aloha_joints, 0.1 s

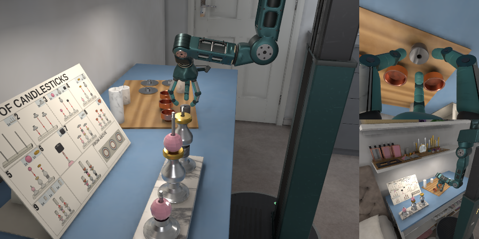R joints -10 -5 103 -41 -99 -92, 352 -26 822, 0 0 -100, -9 100 0, 53, tips 0 -35 152, 30 17 153, -30 18 153. Torso joints 757. Base. Camera 112 1040 1285, 21 -87 -45, -97 -24 1
[-0.166, -0.084, 1.803, -0.709, -1.736, -1.609, 0.36, 0.000, -0.035, 0.152, 0.030, 0.017, 0.153, -0.030, 0.018, 0.153, 0.757, 0.000, 0.000, 0.000]

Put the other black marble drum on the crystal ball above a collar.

[-0.166, -0.084, 1.728, -0.703, -1.678, -1.560, 0.30, 0.000, -0.032, 0.152, 0.027, 0.016, 0.152, -0.027, 0.016, 0.152, 0.757, 0.000, 0.000, 0.000]
